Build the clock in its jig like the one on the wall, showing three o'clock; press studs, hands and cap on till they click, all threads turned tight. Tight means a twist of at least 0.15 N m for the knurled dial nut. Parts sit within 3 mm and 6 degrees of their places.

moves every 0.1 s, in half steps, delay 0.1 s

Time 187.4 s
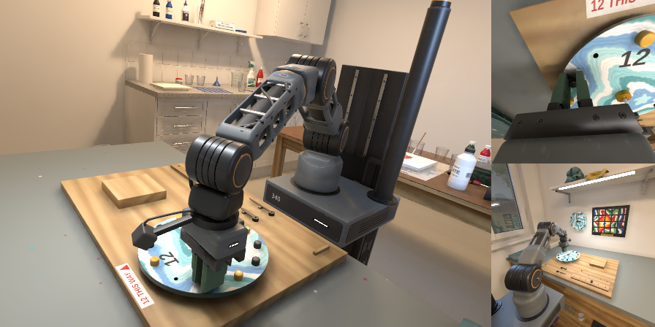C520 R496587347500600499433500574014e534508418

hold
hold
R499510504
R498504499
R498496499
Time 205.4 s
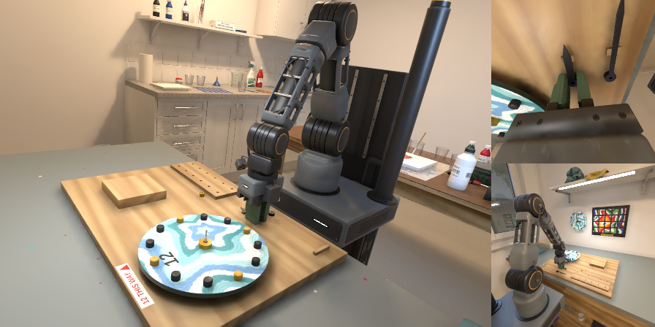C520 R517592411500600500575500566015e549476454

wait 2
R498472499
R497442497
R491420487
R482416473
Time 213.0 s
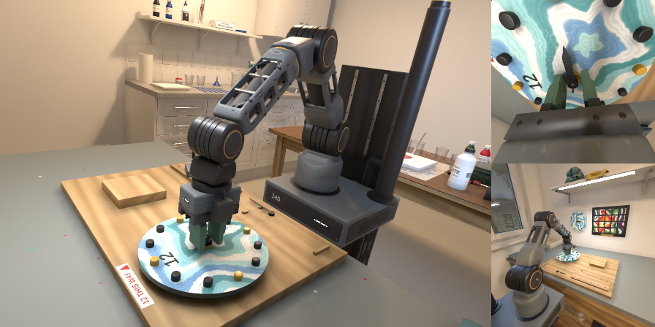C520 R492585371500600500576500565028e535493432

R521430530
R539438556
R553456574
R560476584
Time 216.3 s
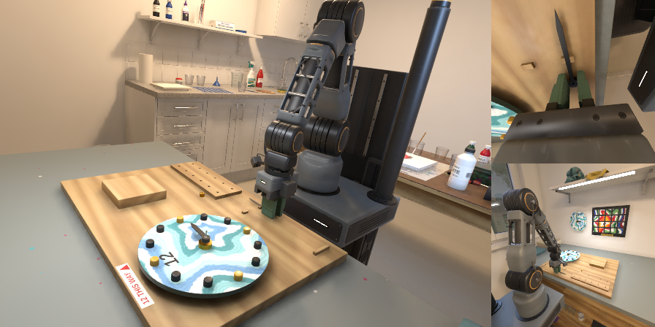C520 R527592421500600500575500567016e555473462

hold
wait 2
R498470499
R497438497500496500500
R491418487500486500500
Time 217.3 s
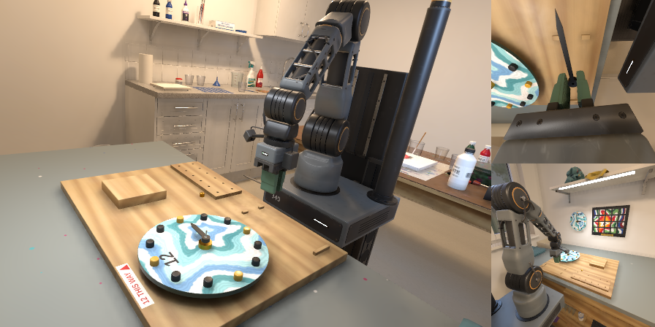C520 R523572414500600500560500580015e562471471

R471484459501462498500
R471490459500464500500
R471494459499464502500
R470496457498464499500
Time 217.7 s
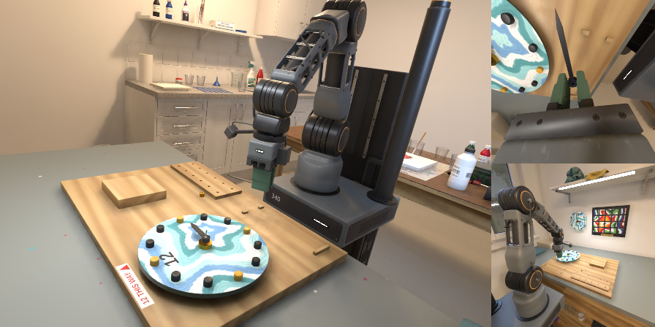C520 R516569405500600501536499593015e557472465

R470498457498464499500
R471500459500464500500
R471500459500462500500
R471500459500462500500
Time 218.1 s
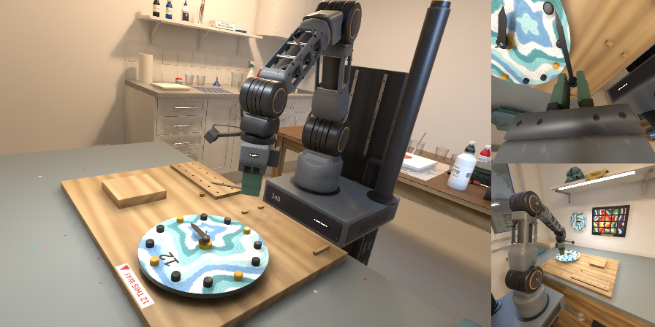C520 R510568396501600501509499600015e552474457

R471500459500464500500
R470500459500464500500
R470500459500464500500
R471500459498464501500
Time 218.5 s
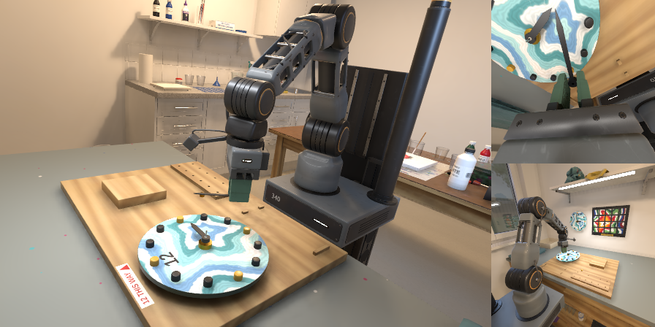C520 R504569387501600501481499598015e547478450

R471502459498462501500
R471502459500462500500
R471504459500464500500
R473506460500466500500
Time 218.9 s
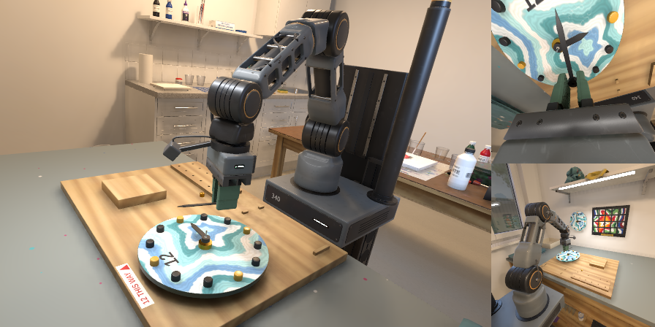C520 R497569379501600501454500589015e542482443

R474510464500468500500
R480514474500476500500
R488516482500484500500
R494514492
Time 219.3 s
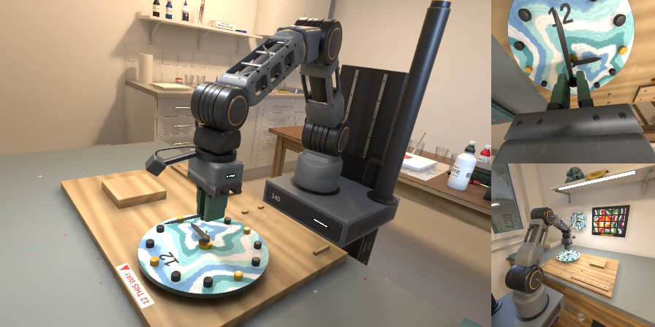C520 R492572372501600501437499577015e537488436

R499512498
R500508500
hold
hold
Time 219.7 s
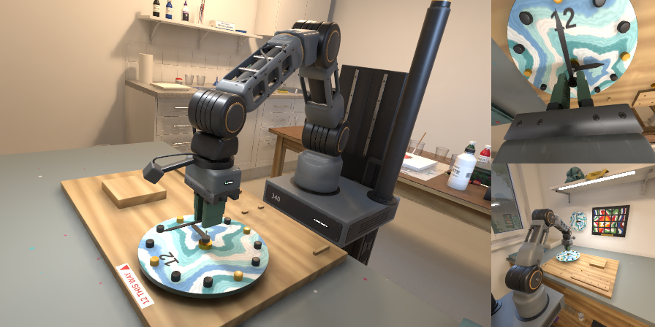C520 R492574371501600501435499576015e536490435

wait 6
R499508502500498500500
R498516501500496500500
R498518501
R500514500
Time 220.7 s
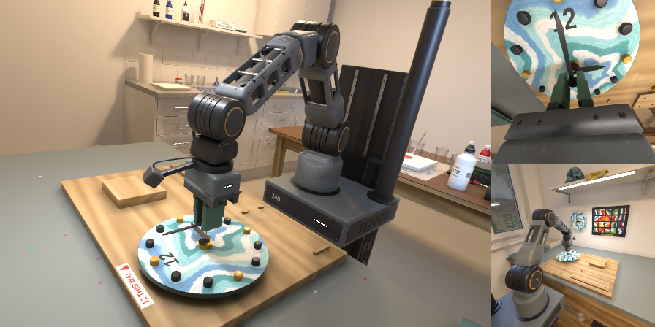C520 R492576371500600501434499575015e536490434

R500512500
R500510500
R500510500
R500512500
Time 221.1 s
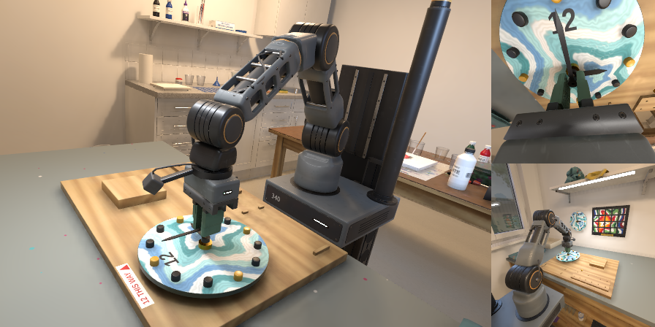C520 R492578371500600501434499575015e536491434

R500512500
R500510500
hold
R500502500
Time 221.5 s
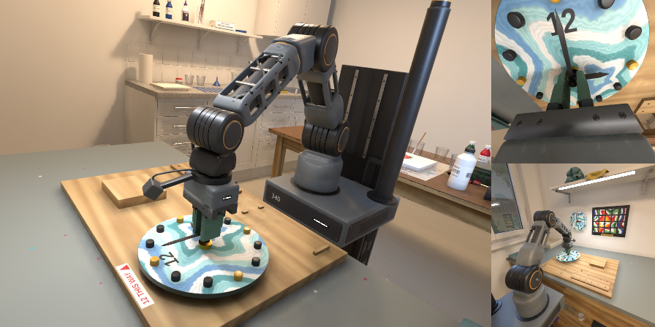C520 R492581371500600501434499575015e535492433

hold
hold
R500508500
R500514500
R500516500
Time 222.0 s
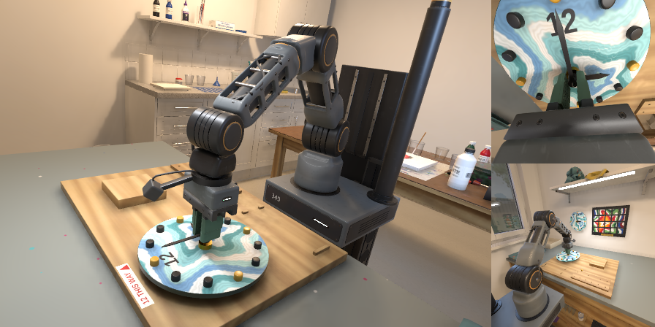C520 R492581371500600501434500575015e535492433

R500520500
hold
R500518500
R500508500
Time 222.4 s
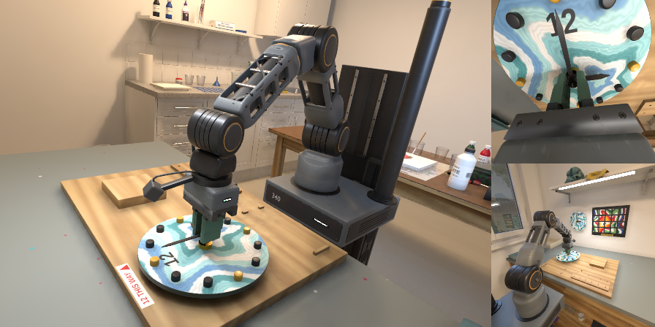C520 R492582371500600501434500575015e535492433

R500498500
R500492500
R500488500
R500488500
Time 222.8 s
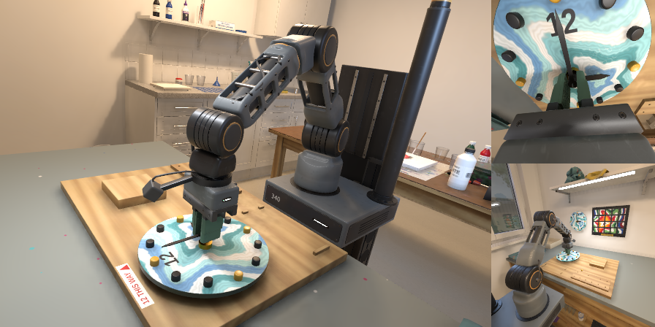C520 R492581371501600501434499575015e535492433

hold
hold
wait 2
R500502500
R500506500500500500513
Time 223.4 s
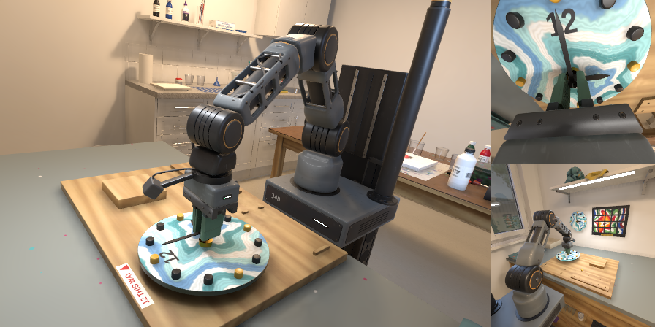C520 R492580371501600501434499575015e535491433

R500506500
hold
hold
hold
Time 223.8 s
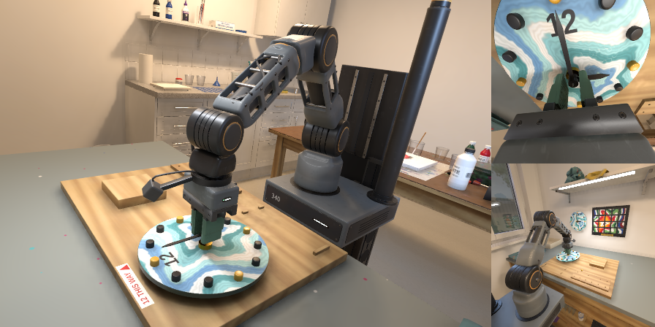C520 R492581371500600501434499575026e535492433

hold
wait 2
R497476510
R496454524500498500497
R491454556
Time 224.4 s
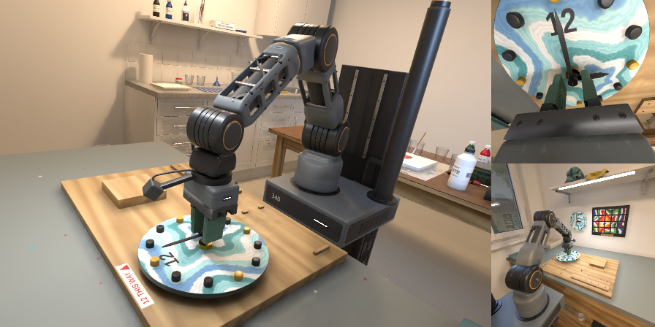C520 R492580372501600501434499575028e535491434

R486472583500500500500
R482486599
R484494601500500500500
R484498601
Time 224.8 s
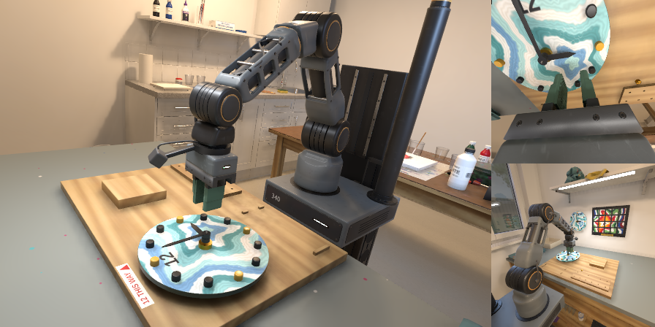C520 R489572388500600500434500575025e538483445

R484500601500500500500
R484502601
R482504601
R482510601
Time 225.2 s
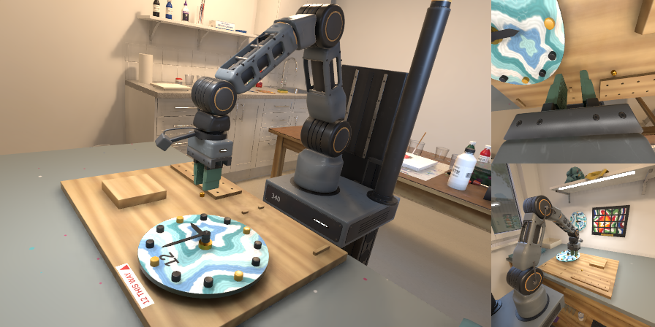C520 R486572409500600500434500575025e541477456

R483520597
R485538579499498502500
R488552561
R493550535
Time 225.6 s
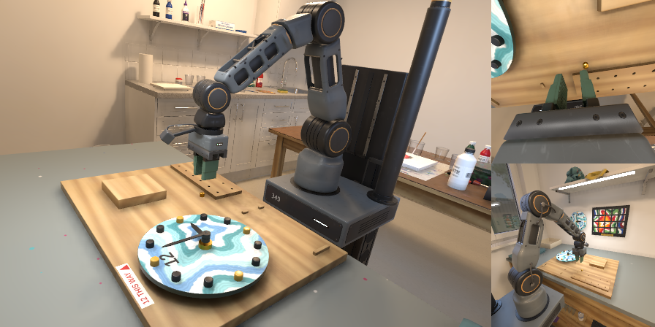C520 R482577430500600499433500574025e542475463

R496540514
R501528504
R500516500
R500506500
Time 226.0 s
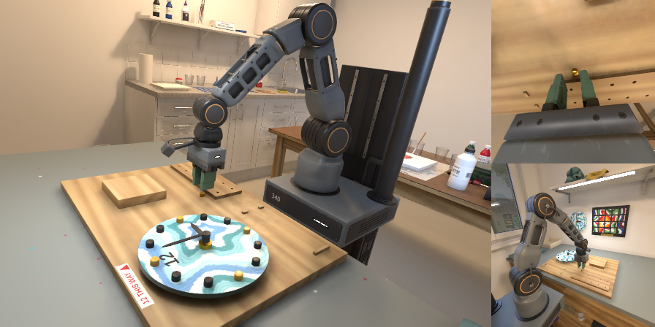C520 R482586434500600499433500574025e537477463

hold
R500500500
hold
hold
R496512499501502498500
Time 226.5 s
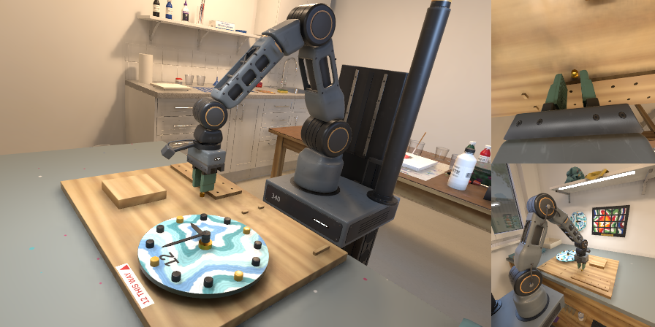C520 R482587434500600500433500574025e537477462

R492526498
R492528498
R498522501
R499512502
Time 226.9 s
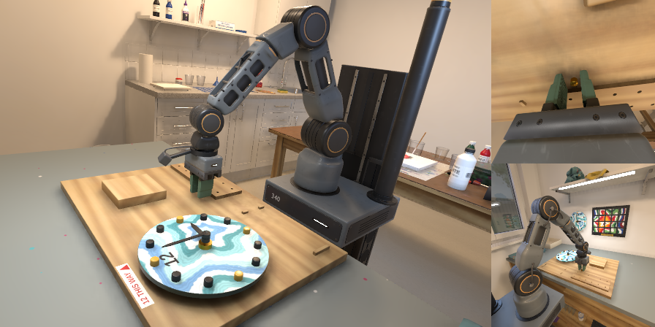C520 R480591434500600500434500575025e534479461

R500504500
hold
R502500501500500500475
R500500500
hold
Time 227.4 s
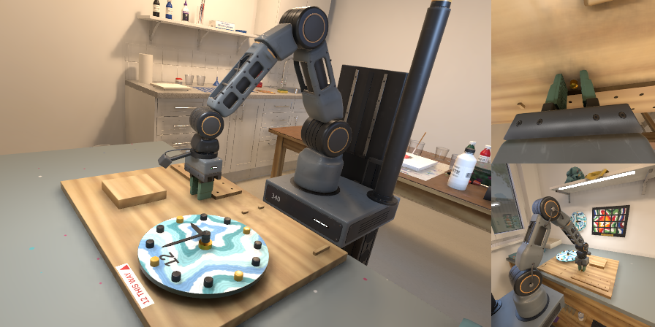C520 R481592434500600500434500575025e533480460

hold
hold
hold
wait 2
R501470498
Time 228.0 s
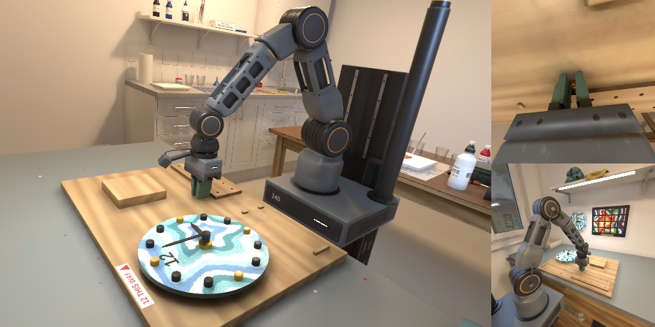C520 R480592434500600500434500575012e532480460

R502438494
R505416481
R508412461
R511424435
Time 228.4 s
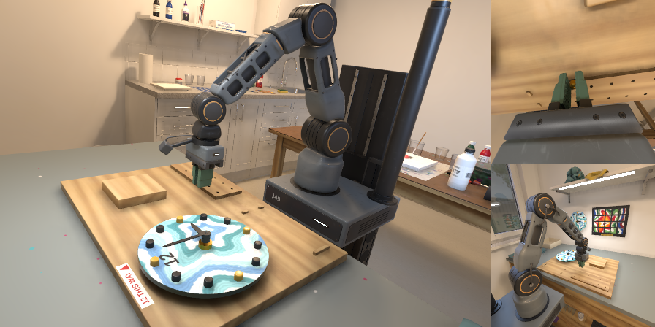C520 R481581432500600500434500575012e539477463

R515446413
R516472399
R517490395
R518498393
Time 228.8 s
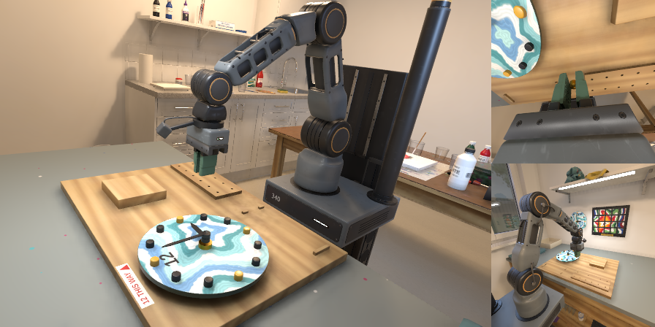C520 R484569415500600500434500575012e543476460

R518500393
R518500393
R518502393
R517506397500500500500
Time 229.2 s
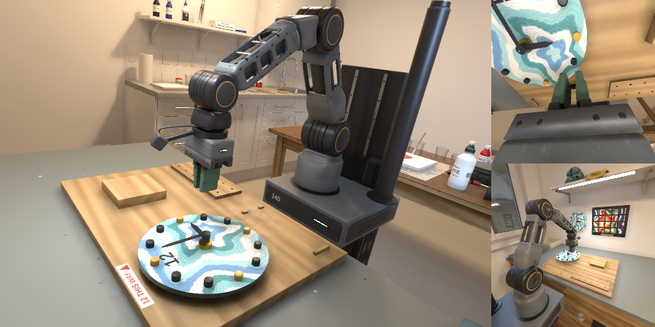C520 R487568392500600500434500575012e539481448

R514512407
R510518430
R507520458
R503518480
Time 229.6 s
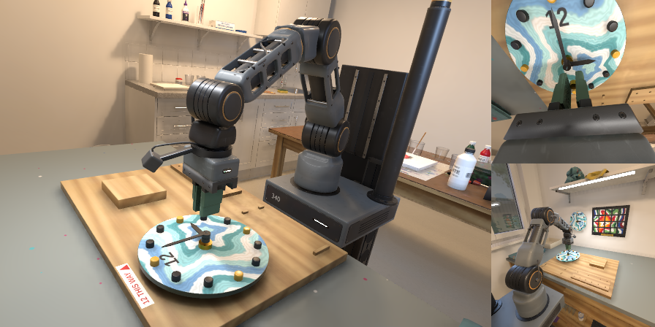C520 R491571372500600501434500575012e537488436

R500514494
R498508499
R499504502
hold
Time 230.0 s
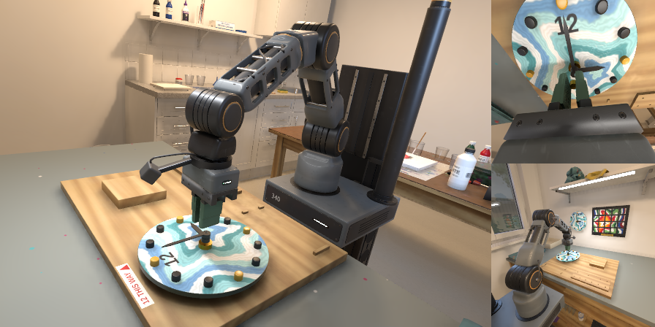C520 R491574370500600500434500575012e536490434

hold
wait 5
R498508501
R498516501
R498518501
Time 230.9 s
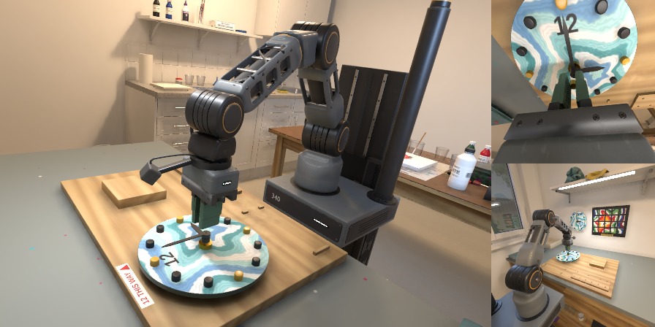C520 R491574370500600500434500575012e536490434

R500514500
R500510500
R500508500
R500506500
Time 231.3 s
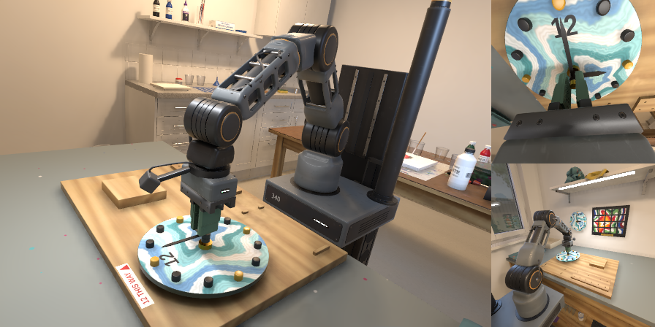C520 R491578370500600500434500575012e535491433

R500506500
hold
hold
hold
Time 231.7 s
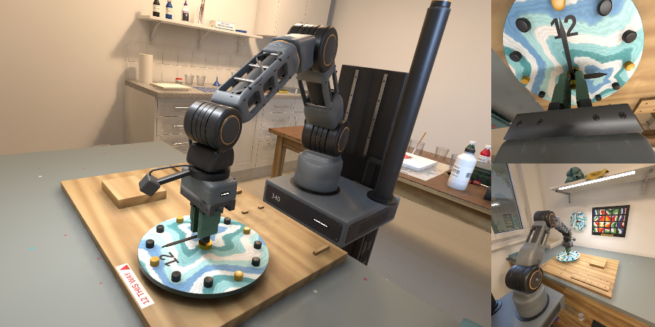C520 R491579370500600500434500575012e535492433

R500508500
R500514500
R500518500
R500522500
hold
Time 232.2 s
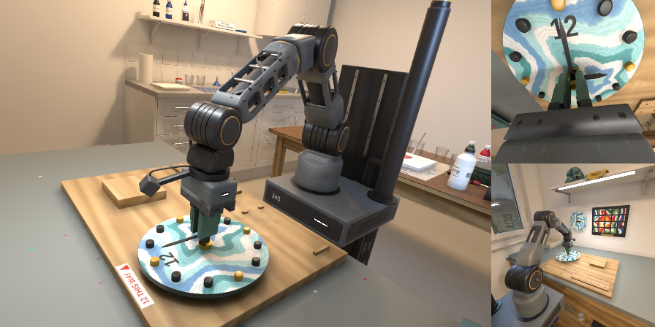C520 R491579370500600500434500575013e535492433

hold
R500506500
R499496502
R499490502
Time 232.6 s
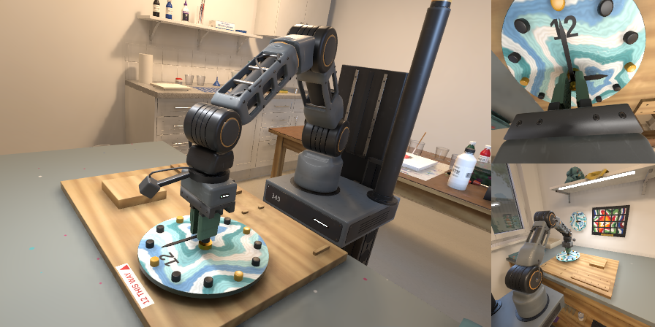C520 R491580370500600500434500575012e535492433

R500486500
hold
hold
hold
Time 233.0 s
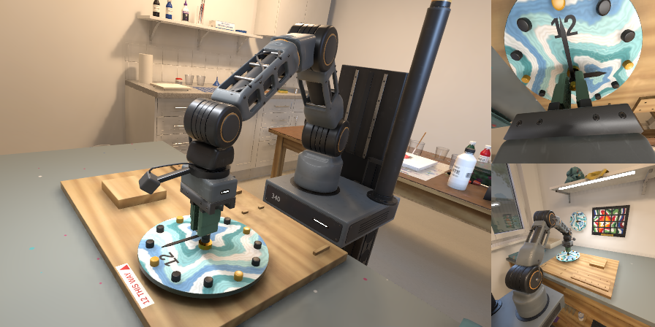C520 R491578370500600500434500575012e535492433

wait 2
R500490500
R500484500
R500484500
R500490500
R500494500
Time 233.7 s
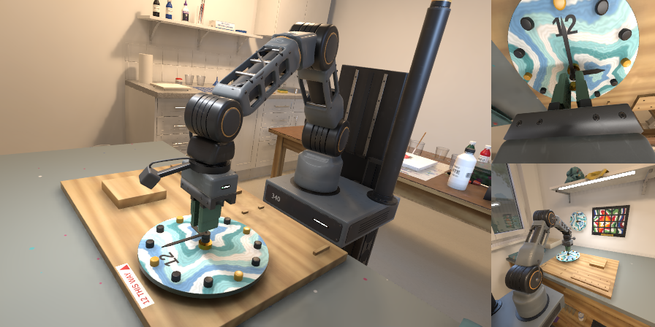C520 R491575370500600500434500575012e535491434

hold
hold
hold
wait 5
R499510502
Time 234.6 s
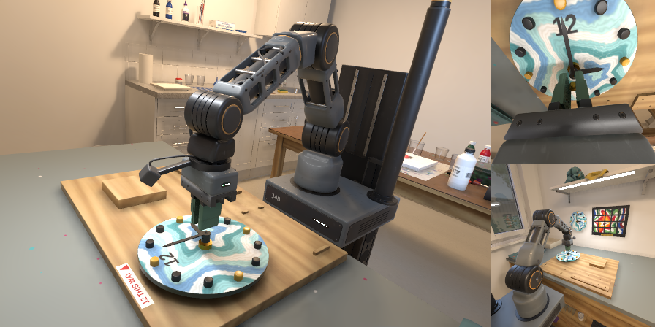C520 R491575370500600500434500575012e536491434

R499518502
R498518499
R498514499
R500510500
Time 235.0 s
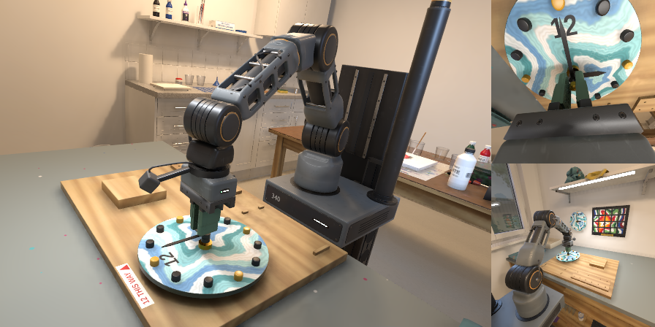C520 R490578370500600500434500575012e535491433

R500508500
R500506500
R500506500
R500504500
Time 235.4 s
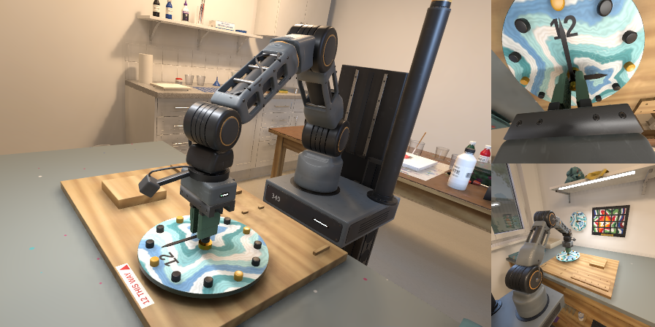C520 R491579370500600500434500575012e535492433

hold
hold
R500500500500500500511
hold
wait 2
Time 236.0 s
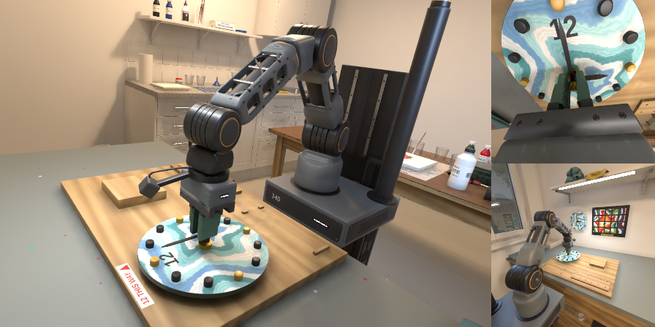C520 R491580370500600500434500575019e535492433

hold
hold
R501492502
R507476506
R508472508499500502477
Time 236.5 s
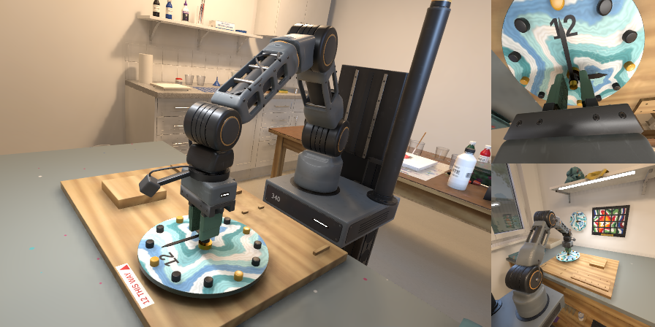C520 R491578370500600500434500575023e535492433

R505482505
R502496501
hold
hold
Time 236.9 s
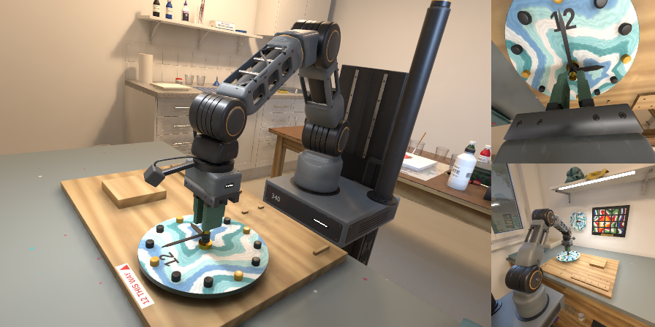C520 R492575371500600500434500575012e536489435

hold
hold
hold
R500502500
R500506500
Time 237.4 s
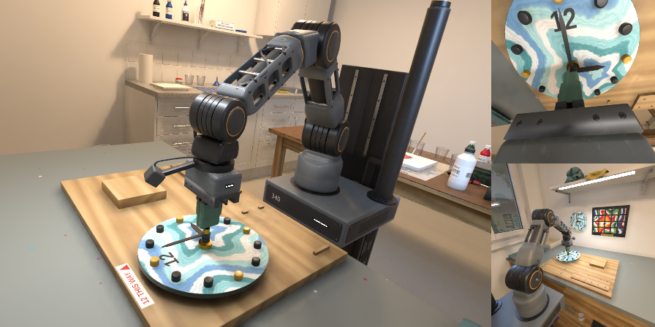C520 R492575371500600500434500575000e536490435

R500510500
R500514500
R500516500
R500522500501500498500
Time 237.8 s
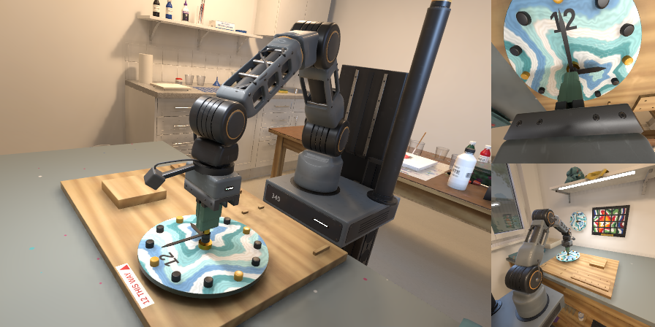C520 R492577371499600500434500575000e536490434

R500528500
R500532500
R498534499
hold
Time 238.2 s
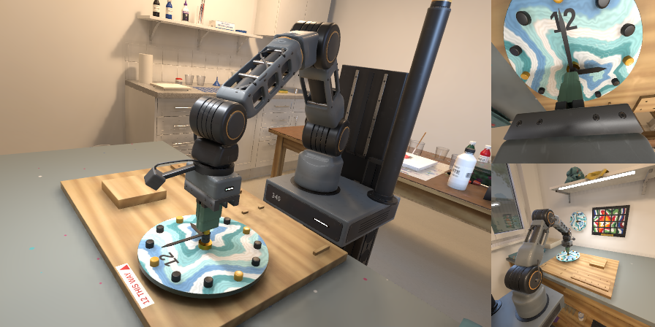C520 R492577371499600499434500575000e536490434

R498528499
R500516500
R500506500
R500496500
R500490500
